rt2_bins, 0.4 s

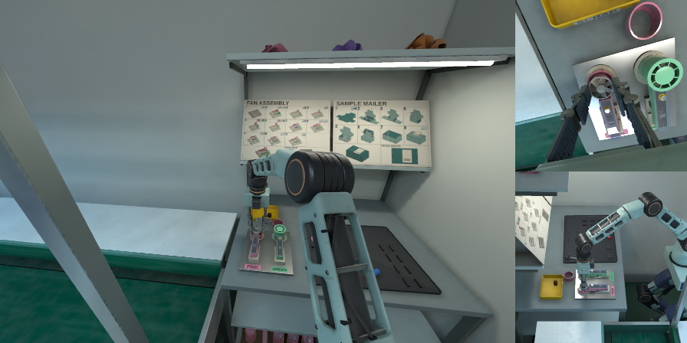R 598 118 73, 0 1 -100, -13 -99 -1, 40. Camera 12 132 605, 91 -3 -42, -3 -100 0

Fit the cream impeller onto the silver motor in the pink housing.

0 128 128 118 128 128 128 201
